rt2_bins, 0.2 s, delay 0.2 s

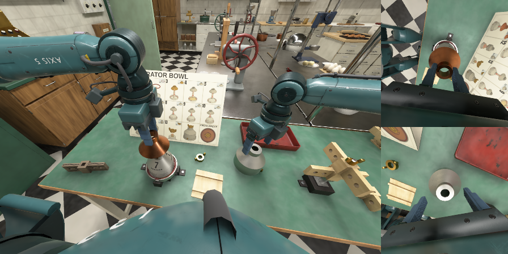R 421 -169 1000, 0 -1 -100, 56 -83 0, 90. L 340 160 1084, 0 -1 -100, 100 7 -1, 36. Base. Camera 111 12 1355, 71 11 -69, 15 -99 0

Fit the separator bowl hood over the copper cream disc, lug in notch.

0 129 127 124 127 128 128 162 129 128 108 128 128 128 253 128 128 128
